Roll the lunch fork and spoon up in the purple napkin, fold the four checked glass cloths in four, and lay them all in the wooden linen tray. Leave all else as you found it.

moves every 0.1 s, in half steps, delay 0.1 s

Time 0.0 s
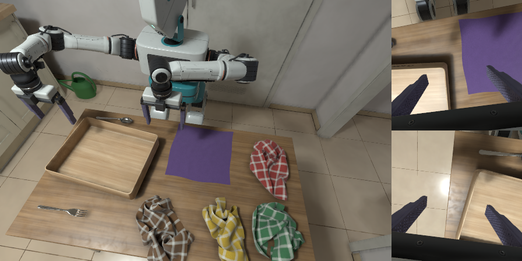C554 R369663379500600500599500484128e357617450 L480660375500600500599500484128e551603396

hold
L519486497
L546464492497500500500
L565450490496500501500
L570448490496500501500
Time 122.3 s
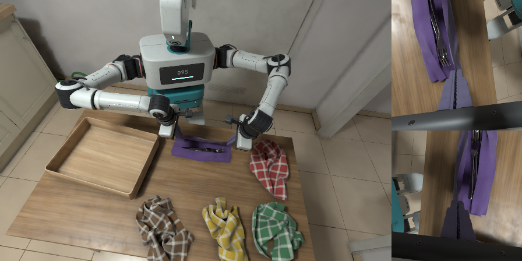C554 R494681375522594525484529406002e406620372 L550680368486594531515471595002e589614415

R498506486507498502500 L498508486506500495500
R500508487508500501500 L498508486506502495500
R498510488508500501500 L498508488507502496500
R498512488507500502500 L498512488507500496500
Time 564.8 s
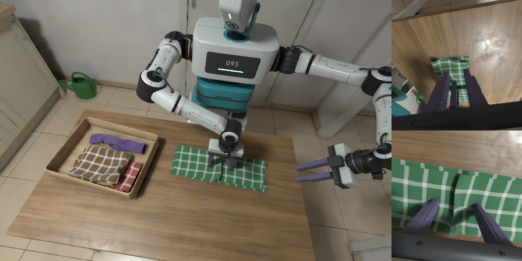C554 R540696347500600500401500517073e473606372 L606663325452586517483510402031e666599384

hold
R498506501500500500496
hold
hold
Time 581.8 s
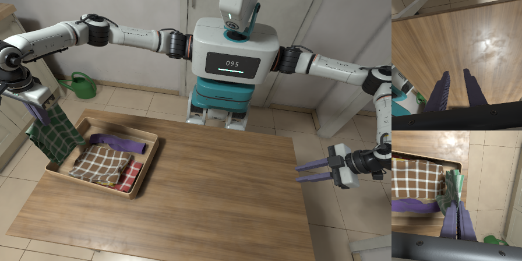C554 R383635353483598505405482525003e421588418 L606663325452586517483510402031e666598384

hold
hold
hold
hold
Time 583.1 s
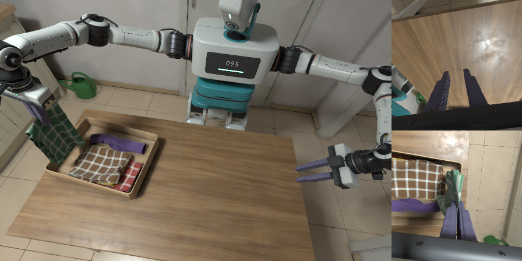C554 R383635353483598505405482525003e421588418 L606663325452586517483510402031e666598384

hold
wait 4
R497510500
R497520500500500503500
R497524500
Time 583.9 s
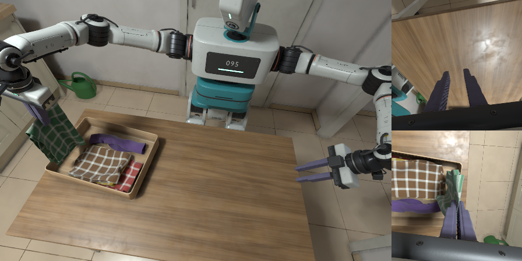C554 R383636353483598505405482525003e420588418 L606663325452586517483510402031e666598384

R498522501
R500522500501500502500
R499522498
R500522500500500503500
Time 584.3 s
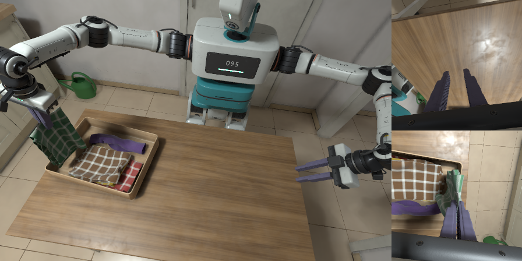C554 R383641353481598505405480524003e419590419 L606663325452586517483510402031e666598384

R503520500
R506518498500500503500
R510516497501500504500
R513514497
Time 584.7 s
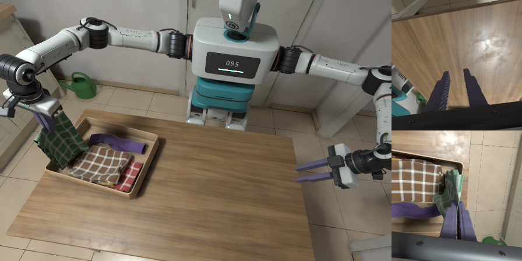C554 R384646353479598505406478524003e418592421 L606663325452586517483510402031e666598384

R515512495501500504500
R517512496501500504500
R517510496501502504500
R517508496501502504500
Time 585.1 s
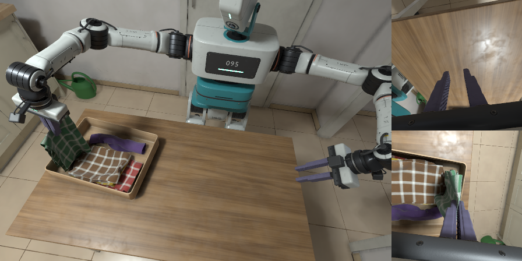C554 R387648352476597506406475524003e418593421 L606663325452586517483510402031e666598384

R520508493503500503500e505492496
R520508493503498503500
R519506494501500504500
R519508497501500504500
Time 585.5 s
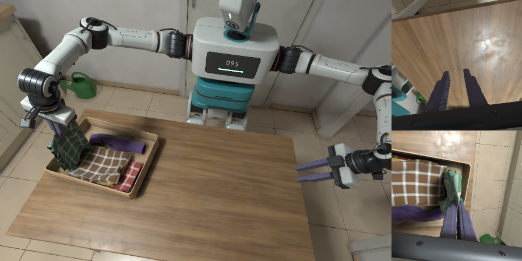C554 R391650351473596507407472524003e418592420 L606663325452586517483510402031e666598384

R520508496501500504500
R519508494501500504500
R519510494501500504500
R519510494501500504500
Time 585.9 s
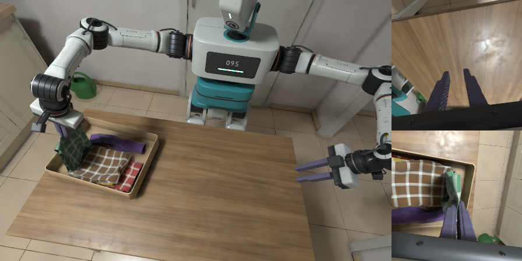C554 R396652350469595508408468524003e419592419 L606663325452586517483510402031e666598384

R519510494501500504500
R517508496501500504500
R516508497501500504500
R510506497
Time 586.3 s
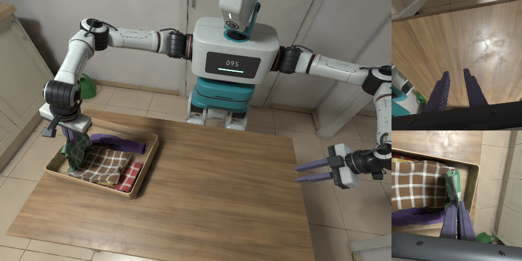C554 R400654349466594509409465524003e419591418 L606663325452586517483510402031e666598384

R504502499501500502500
R500500500
hold
hold
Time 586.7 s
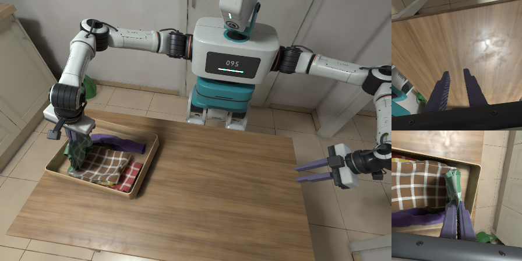C554 R400655348465593509410464523003e420591417 L606663325452586517483510402031e666598384

hold
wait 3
R510506497500500503500
R519512494500500506500
R520514493501500507500
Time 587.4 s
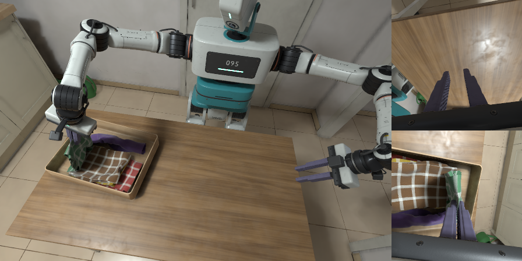C554 R402656348463593509410462523003e420591416 L606663325452586517483510402031e666598384

R520514493502500506500
R522516495502500506500
R522516495502500506500
R520514493501500504500
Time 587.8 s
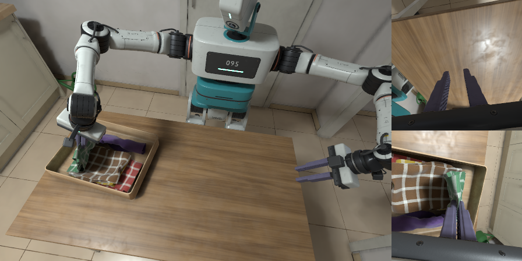C554 R407659347459591511412458523003e421591414 L606663325452586517483510402031e666598384

R520516493501500504500
R520518493502500506500
R519518494502500506500
R519516494500500506500
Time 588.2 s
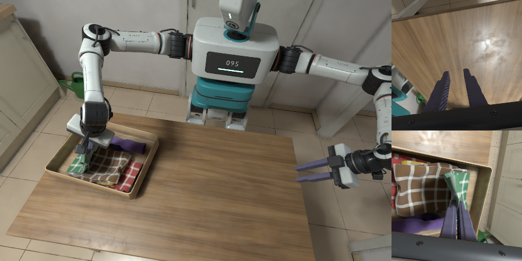C554 R412663345455589512414454522003e424592409 L606663325452586517483510402031e666598384

R517518496500500506500e511496485
R516518494502500506500
R518518493502500506500
R519520494502500506500
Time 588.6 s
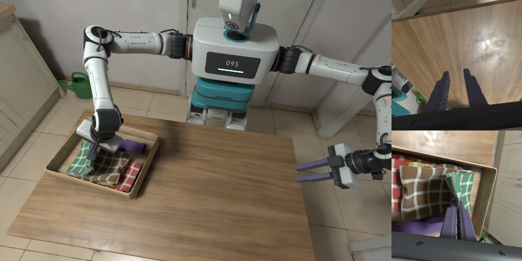C554 R416667344451586513416450522003e427592405 L606663325452586517483510402031e666598384

R519520494501500507500
R517518496501500507500
R516518494502500506500
R516520494502500506500
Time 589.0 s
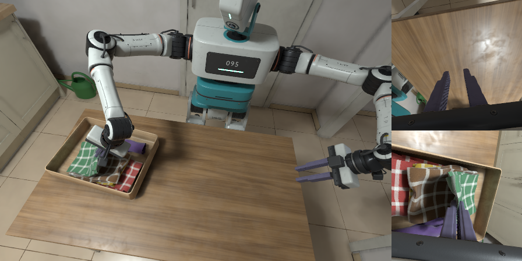C554 R419672343447584514419445521003e430593400 L606663325452586517483510402031e666598384

R517520496501500507500
R517520496501500507500
R517520496501500507500
R516518494501500507500
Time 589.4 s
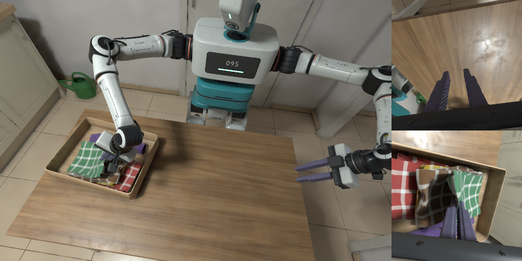C554 R423676342443581515422441521003e432594397 L606663325452586517483510402031e666598384

R515518495502500506500
R509510498
R503504500
hold
